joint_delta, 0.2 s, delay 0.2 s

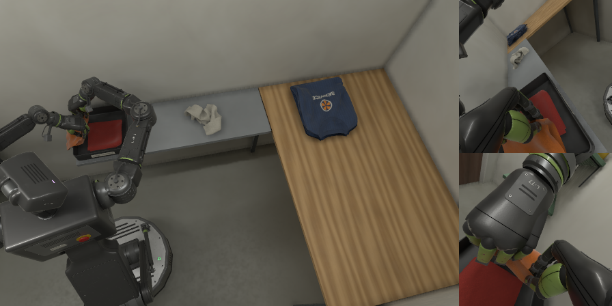R joints 87 34 -93 72 115 -57 -48, 569 -113 130, 0 0 -100, 24 97 0, 0, tips 20 33 124, 21 48 125, 6 45 124, -13 47 122, -28 49 110. L joints 83 13 -89 79 105 -57 -38, 463 -89 128, 1 1 -100, 14 99 1, 0, tips 11 -38 124, 21 -50 125, 4 -52 127, -13 -47 122, -28 -49 110. Torso joints 396. Base. Camera -442 -380 1477, 38 -21 -90, -39 -92 5

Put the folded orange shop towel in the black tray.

R480535510509500496469500t500532485i498480490m498492496r500501500l500500500 L486460492477479517518500t509466483i498519491m501513493r501504497l500500500 B500500500
